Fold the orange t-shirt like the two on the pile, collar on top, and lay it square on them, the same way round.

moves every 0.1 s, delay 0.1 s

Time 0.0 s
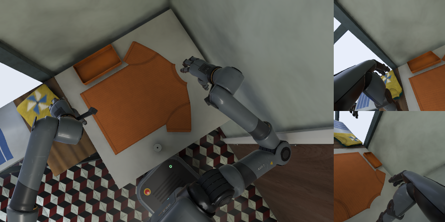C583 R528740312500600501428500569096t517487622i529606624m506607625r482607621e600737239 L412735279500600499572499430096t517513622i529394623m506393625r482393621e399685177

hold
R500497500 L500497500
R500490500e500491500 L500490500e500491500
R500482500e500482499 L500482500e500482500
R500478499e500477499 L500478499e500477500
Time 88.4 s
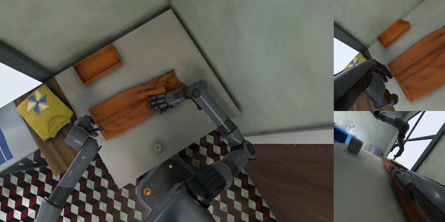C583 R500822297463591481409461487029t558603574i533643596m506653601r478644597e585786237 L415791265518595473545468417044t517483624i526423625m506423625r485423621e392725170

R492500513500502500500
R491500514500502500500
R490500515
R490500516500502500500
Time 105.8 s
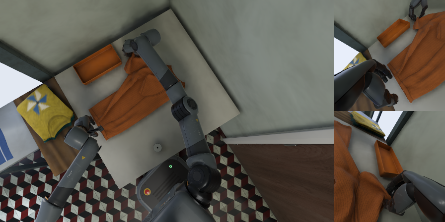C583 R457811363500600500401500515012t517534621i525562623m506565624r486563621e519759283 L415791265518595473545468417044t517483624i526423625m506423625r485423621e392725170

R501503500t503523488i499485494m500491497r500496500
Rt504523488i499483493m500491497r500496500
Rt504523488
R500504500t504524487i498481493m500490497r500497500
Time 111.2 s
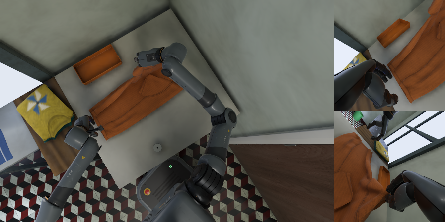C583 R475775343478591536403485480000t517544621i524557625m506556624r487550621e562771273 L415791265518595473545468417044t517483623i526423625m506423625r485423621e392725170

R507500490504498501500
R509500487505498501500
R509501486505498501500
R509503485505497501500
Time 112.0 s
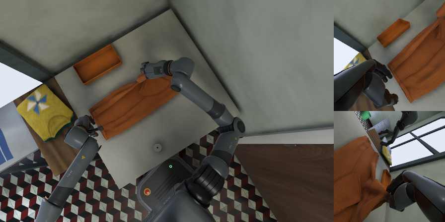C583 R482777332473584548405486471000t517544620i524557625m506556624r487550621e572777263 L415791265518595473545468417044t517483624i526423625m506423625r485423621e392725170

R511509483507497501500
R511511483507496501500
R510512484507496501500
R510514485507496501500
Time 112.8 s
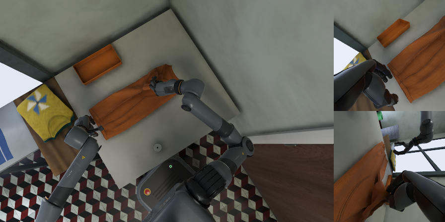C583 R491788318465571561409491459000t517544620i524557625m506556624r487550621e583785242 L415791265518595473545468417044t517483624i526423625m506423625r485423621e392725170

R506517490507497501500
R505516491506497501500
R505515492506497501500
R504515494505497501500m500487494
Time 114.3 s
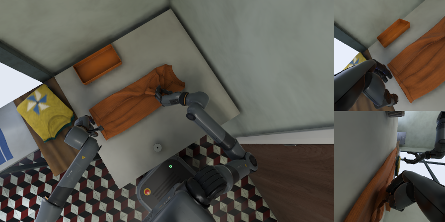C583 R494802312457557570414497450000t517544621i524557625m506556625r487549621e587789224 L415791265518595473545468417044t517483624i526423625m506423625r485423621e392725170

R500505499502500501500
R500505499503500502500
R501505500503499502500
R501505500503499502500
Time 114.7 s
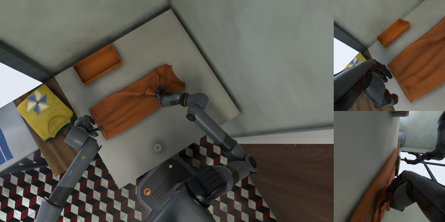C583 R494804312456554572414497450000t517544621i524557625m506556625r487549621e587790221 L415791265518595473545468417044t517483624i526423625m506423625r485423621e392725170

R500505500502500502500
R500505500501500501500
hold
hold
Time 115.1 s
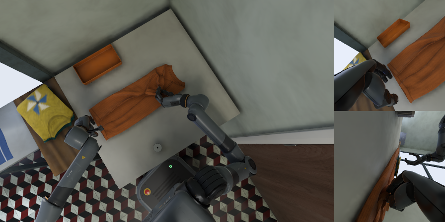C583 R494806312454550573414497449000t517544621i524557625m506556625r487549621e587790219 L415791265518595473545468417044t517483624i526423625m506423625r485423621e392725170

hold
Rt505529484i498477489r500501500
Rt503516492i499487494m500495497r499507501
Rt500493500i500503498m500507499r499514501
Rt500480503i501512500m500514500r499517501
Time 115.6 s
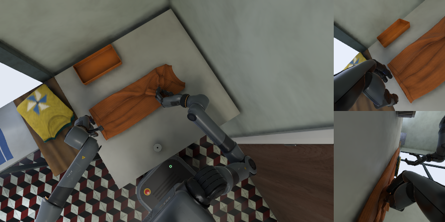C583 R494806312454550573414497449000t517544621i524558625m506557625r487553621e587790219 L415791265518595473545468417044t517483624i526423625m506423625r485423621e392725170

Rt500477503i501514500m500514500r499511499
Rr499508499
Rt500494500i500503500m500502500
Rt499500500
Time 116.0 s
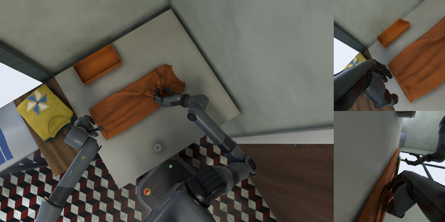C583 R494806312454550573414497449032t517522623i526571624m506571624r485568621e587790219 L415791265518595473545468417044t517483624i526423625m506423625r485423621e392725170

R500500499
R501500498t500501500
R502500497499501500500
R503499496496502499500
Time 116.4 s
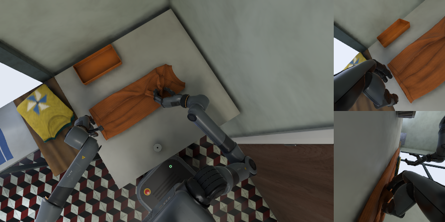C583 R495806312454551573414497449030t517523623i526570624m506570624r485570621e587790219 L415791265518595473545468417044t517483624i526423625m506423625r485423621e392725170

R503499495493503498500
R503498495492503497500
R503498495491504496500
R504498495490504496500
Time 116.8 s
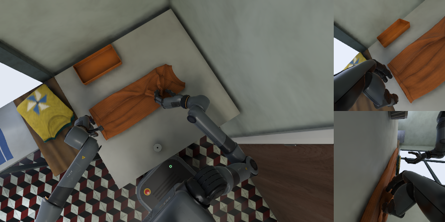C583 R496806310460559570412495453030t517523623i526570625m506570624r485570621e588789219 L415791265518595473545468417044t517483624i526423625m506423625r485423621e392725170

R505497495489504496500
R505496495489505496500e500499506
R505496495488505496500
R506496496488505496500
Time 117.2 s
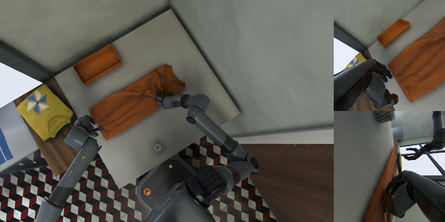C583 R499805307468573561408493461030t517523623i526570624m506570624r485570621e589788221 L415792265518595473545468417044t517483624i526423625m506423625r485423621e392725170

R507495497488505496500
R508494497488505495500
R508493498487505495500
R508491499487505496500
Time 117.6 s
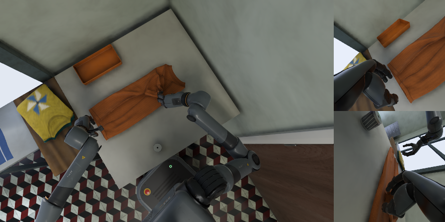C583 R502803305478585548405493469030t517523623i526570624m506570624r485570621e590786226 L415791265518595473545468417044t517483624i526423625m506423625r485423621e392725170

R509490500488505496500
R510490501488505495500
R510490502487505495500
R510489503488505496500
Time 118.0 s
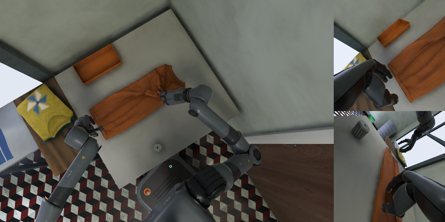C583 R506799305487593533403494478030t517523623i526570625m506570624r485570621e590783232 L415791265518595473545468417044t517483624i526423625m506423625r485423621e392725170

R510488504488505496500
R511487505489505496500
R511487506489505496500
R511487506490504496500
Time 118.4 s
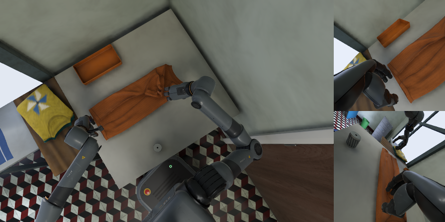C583 R511794306494598517401496487030t517523623i526570625m506570624r485570621e590780239 L415791265518595473545468417044t517483624i526423625m506423625r485423621e392725170

R511487507491504496500
R510488507491504497500
R509489507492503498500
R505493504
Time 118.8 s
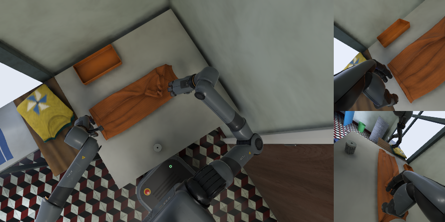C583 R516789308499600503400499493030t517523623i526570624m506570624r485570621e590775246 L415791265518595473545468417044t517483624i526423625m506423625r485423621e392725170

R501498501499500499500
hold
hold
R499500501500505500500r500499500 L503499504501504501500t500495500i500505500m500504500r500504500
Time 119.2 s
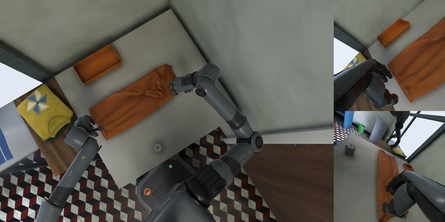C583 R517788309500600501400500493030t517523623i526570625m506570624r485570621e589774248 L415791265518595473545468417044t517483624i526423625m506423625r485423621e392725170

R499500502500511500500t500505500i500498500m500499500 L506497508502509502500t500494500i499506500m500505500r500505500
R499501502500513500500t500501500i500499500 L507496509503511503500t500494500i499506500m500505500r500505500
R498501501500513500500t500505500i500497500m500499500 L508497509504511503500t500499500i500502500m500502500r500505500e503498506
R497500501500514500500t500499500i500500501 L509497511504512503500t500492499i500506499m500502500e503498505
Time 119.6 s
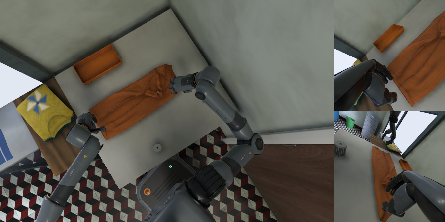C583 R516788310500600500400500509027t517526623i526569624m506569624r485569621e590775246 L418790268511596474535472411032t517477624i526429625m506428625r485428621e393725171

R498500502500515500500i500501500 L509497511504513503500t500499500i500502500m500502500e503498505
R499501502500515500500i500501500 L510497512504513503500t500495499i500505499
R498501502501516500500 L510497513504514503500t500502500i500499500
R498501503501516500500 L511497513504514503500m500501500
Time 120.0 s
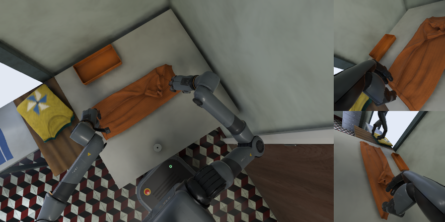C583 R516788311500600500405500532027t517525623i526569625m506569624r485569621e591776243 L422789274502598479518479404025t517473623i525433624m506430624r485431621e395724174

R498501503500517500500 L512498513505514503500
R498501503500518500500 L512498514505515503500
R498501503500518500500 L513498515505516504500
R498502503500518500500 L513498515505516504500
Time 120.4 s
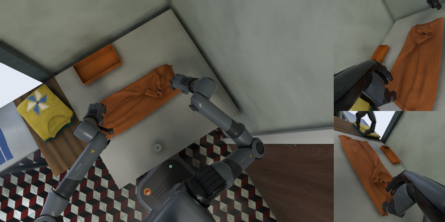C583 R515789312500600500417500556027t517525623i526569625m506569624r485569621e592777241 L426788280493599486496486401028t517476623i525431624m506431624r485431621e397725177

R498502503500518500500 L514499515505516503500
R498502503501518500500 L514499515505515503500
R498502503501518500500 L515499516505515504500
R499502503500518500500 L515499516505516504500
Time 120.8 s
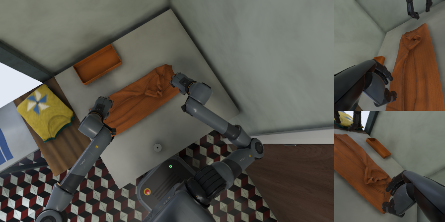C583 R514790313500600500435500576027t517525623i526569625m506569624r485569621e591778240 L432788287486599496473492404028t517476623i525431624m506431624r485431621e399727182

R499502503500518500500 L515500516505516503500
R498503503500517500500 L515501516505515503500e510500512
R498503503500517499500 L515501515504514503500e510502511
R499503503500517499500 L515500515504514504500e511503512
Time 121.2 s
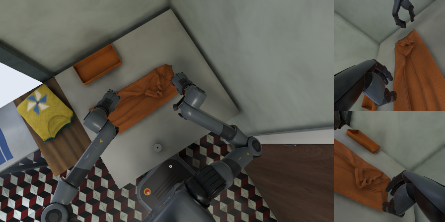C583 R513791315500600500458500591027t517525623i526569625m506569624r485569621e590779241 L439788295481598507452497413028t517476623i525431624m506431624r485431621e403728187

R499502504500516500500 L515501515505514503500
R499503503500515500500 L515502515505514503500
R499503503500515500500 L514502514504513503500
R500503503500515500500 L514501514504512503500
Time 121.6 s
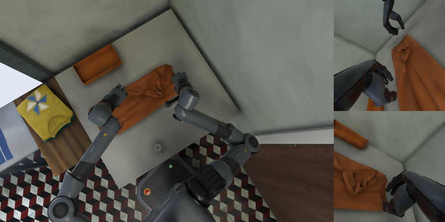C583 R513792316500600500482500598027t517525623i526569625m506569624r485569621e587780244 L446789301479596517434499425028t517476623i525431624m506431624r485431621e408730192

R500503503500513499500 L513501513503512503500
R499503502500512499500 L513502512503511503500
R499502502500511500500 L511502511503509502500
R500501501500507500500 L506501506502506501500
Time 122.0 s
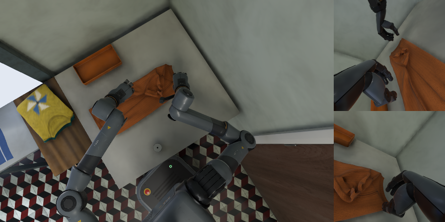C583 R513793318500600500502500600027t517525623i526569625m506569624r485569621e584781248 L452789307479594526422500437028t517476623i525431625m506431624r485431621e414733197

L502500502
hold
hold
R499500500 L499500499
R497500500 L497500499500499500500 B500500498
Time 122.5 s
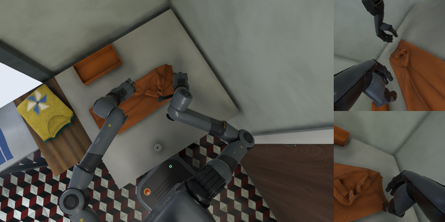C583 R513793318500600500506500600027t517525623i526569625m506569624r485569621e583782249 L453789309479594528420500440028t517476623i525431625m506431624r485431621e416734198

R496500500500499500500 L496500498 B500500494
R495500500 L495500498500499500500 B500500489
R494500500500499500500 L495499498500499500500 B500500485
R491500500500498500500 L492499497500498500500 B500500482
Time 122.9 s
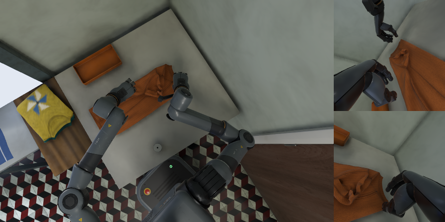C583 R514794318500600500507500600027t517525623i526569625m506569624r485569621e583782249 L453789309479594528420500440028t517476623i525431625m506431624r485431621e416734199

R487500500500497500500 L488500495500498500500 B500500480
R484499500500497500500 L485500494500497500500 B500500479
R481499500500497500500 L482500493500497500500e488495491 B499500480
R479500500500496500500 L481500492500496500500 B499500480
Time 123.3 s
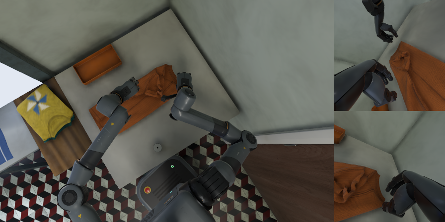C583 R518794318500600500509500600027t517525623i526569625m506569624r485569621e586782248 L457789310480594528418500442028t517476623i525431625m506431624r485431621e414734202

R480500500500496501500 L481499492500496500500 B500500481
R481500500500497501500 L482500493500497500500 B500500483
R481500501500497500500 L482500494500497500500 B500500486
R483500500500497500500 L484500494500497500500 B500500490
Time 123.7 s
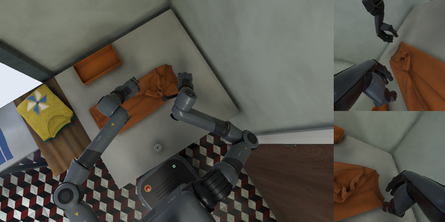C583 R518794318500600500509500600027t517525623i526569625m506569624r485569621e586781248 L457789310480594529418500443028t517476623i525431624m506431624r485431621e411733203

R486499499500497500500e496497508 L487500494500497500500 B500500494
R488499499500497500500 L488500495
R489499500 L490500496500498500500 B500500499
R491500500500499500500 L492500497 B500500498
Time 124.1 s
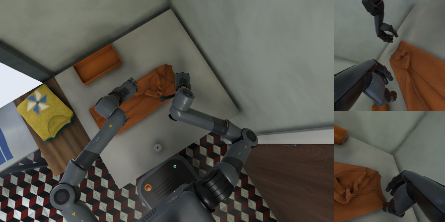C583 R515793318500600500507500600027t517525623i526569625m506569624r485569621e586780250 L455789309480594529419500441028t517476623i526431625m506431624r485431621e408732202

R494500501 L495500498499499500500 B500500497
R496500500500499501500 L496499498 B500500495
R496500500 L496499498500499500500 B500500492
R495500500501499500500 L496500498 B500500490
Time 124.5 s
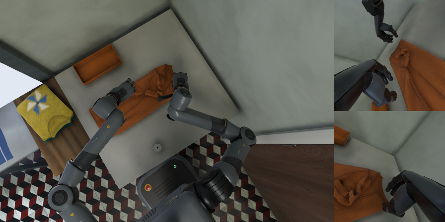C583 R513794318500600500507500600027t517525623i526569625m506569624r485569621e584781251 L453789309479594528420500440028t517476623i525431624m506431624r485431621e407732202

R494500500501498500500 L494500498500499500500 B500500490
R491500500500498500500 L491500497500498500500 B500500490
R489500499499498500500 L489500496500498500500e493497494 B500500488
R488499499500498500500 L489500495500498500500e493497494 B500500487
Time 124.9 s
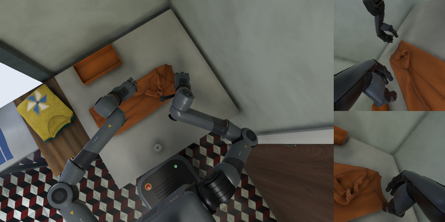C583 R515794318500600500507500600027t517525623i526569625m506569624r485569621e586781250 L455789310480594528419500441028t517476623i525431625m506431624r485431621e406732203

R487499500500498500500 L489500495500498500500e493496493 B500500486
R486500500500497500500 L487500495500497500500e492499493 B499500485
R485500500500497500500 L487500495500497500500e492499492 B499500484
R484500500500497500500 L485500494500497500500 B500500483
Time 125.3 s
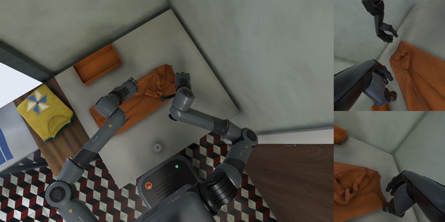C583 R516794318500600500508500600027t517525623i526569625m506569624r485569621e586780250 L456789310480594528419500442028t517476623i525431624m506431624r485431621e405731205

R483500500500497500500 L484500493500497500500 B500500483
R482500501500497500500 L483500494500497500500 B500500483
R482500500500497500500 L483500493500497500500 B500500483
R481499499500496501500e492498508 L483499493500497500500 B500500482
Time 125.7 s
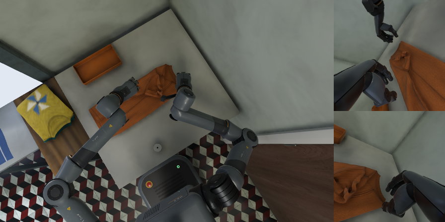C583 R517794318500600500509500600027t517525623i526569625m506569624r485569621e586781250 L456789310480594529418500442028t517476623i525431625m506431624r485431621e403731206

R481499500500496501500 L482499493500496500500 B500500482
R482500501501497500500 L483500493500496500500 B500500482
R481500500500497500500 L483501493499497500500 B500500483
R480499500500496500500 L481500493499497500500 B499500484
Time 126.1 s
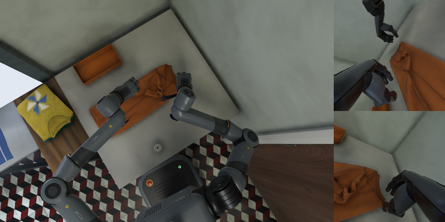C583 R517794318500600500509500600027t517525623i526569625m506569624r485569621e587781250 L457789310480594529418500442028t517476623i525431624m506431624r485431621e401731208

R481499500500496500500 L482500493500496500500 B499500484
R482500499500497500500 L484500493500497500500e492496491 B500500485
R483500500500497500500 L484499494500497500500 B500500485
R484500501500497501500 L484500494500497500500 B500500487
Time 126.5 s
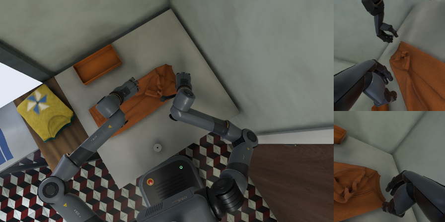C583 R517793318500600500509500600027t517525623i526569625m506569624r485569621e586780249 L456789310480594528418500442028t517476623i525431625m506431624r485431621e399730209

R484500500500497501500 L485501494500497500500 B500500488
R485499500501497500500 L486500494500497500500 B500500489
R487500500 L488500495 B500500490
R488500499500498500500 L489500496500498500500 B500500491
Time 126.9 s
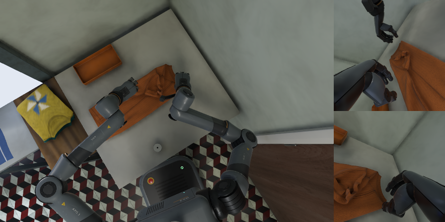C583 R516793318500600500508500600027t517525623i526569625m506569624r485569621e585780249 L455789310480594528419500441028t517476623i525431624m506431624r485431621e397729209

R489500500500497500500 L490500496500498500500 B500500492
R491500500 L491500496500498500500 B500500494
R492500500500499500500 L492499497500498500500 B500500495
R493500500500499500500 L493500497
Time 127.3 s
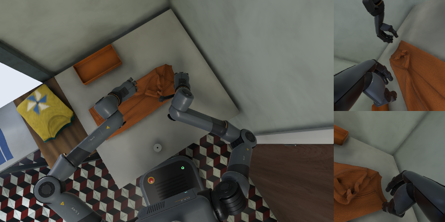C583 R515794318500600500507500600027t517525623i526569625m506569624r485569621e584780249 L454789309480594528419500441028t517476623i525431624m506431624r485431621e396729208

R494500500 L495500498500499500500 B500500498
R496499499500499500500 L496500498
R497499499 L497500498
R497500500 L498500499
